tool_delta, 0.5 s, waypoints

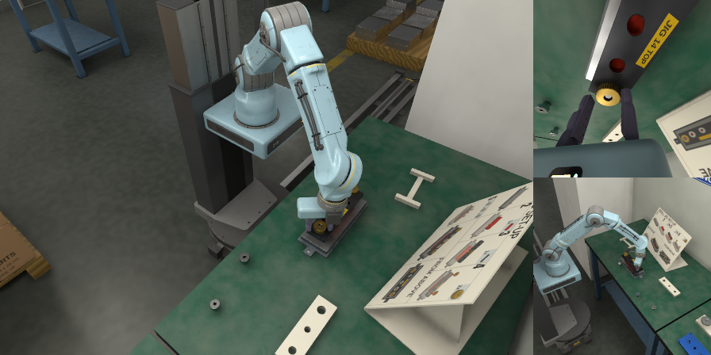R 133 735 545, -1 100 -1, 100 1 2, 41. Base. Camera 1630, -2 72 70, 100 2 0

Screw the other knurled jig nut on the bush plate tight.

R517490501499499373500 B500500500
